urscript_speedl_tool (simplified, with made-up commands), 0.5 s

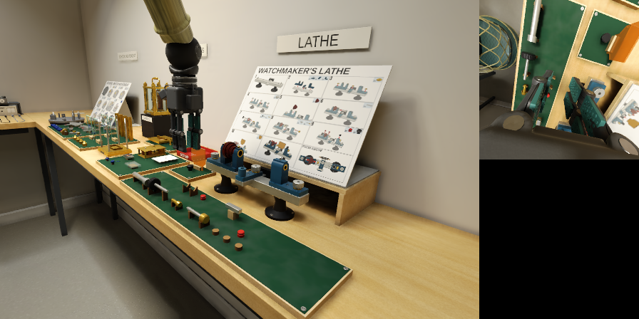R -138 174 721, 1 100 0, 73 0 69, 32. Base. Camera 305, 1 29 96, 100 -3 0

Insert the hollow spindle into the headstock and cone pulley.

speedl(in_tool([0.119, -0.134, 0.107, 0.00, 0.00, 0.00]), a=5)
rq_move(183)
set_base([0.000, 0.000, 0.000])
